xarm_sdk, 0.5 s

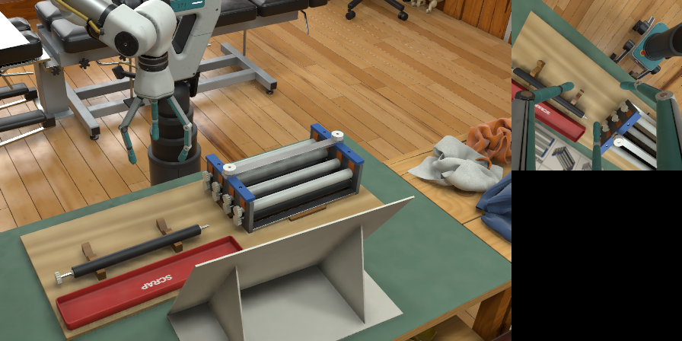R 427 -233 170, -1 -1 -100, -15 99 -1, 103, tips 0 -57 200, 51 29 200, -50 29 200. Base. Camera 1524 -677 958, -69 44 -58, 51 86 4
arm.set_servo_cartesian([426.5, -232.8, 170.2, -179.3, -0.5, -171.6])
arm.set_gripper_position(500)
arm.move_thumb(0.0, -57.2, 199.8)
arm.move_index(50.7, 29.1, 199.8)
arm.move_middle(-50.2, 28.8, 199.8)
base.move(0.0, 0.0, 0.0)

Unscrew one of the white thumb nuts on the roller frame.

arm.set_servo_cartesian([491.9, -116.3, 167.8, -179.7, 0.0, -165.5])
arm.set_gripper_position(293)
arm.move_thumb(0.0, -33.4, 199.8)
arm.move_index(31.2, 17.8, 199.8)
arm.move_middle(-30.8, 17.5, 199.8)
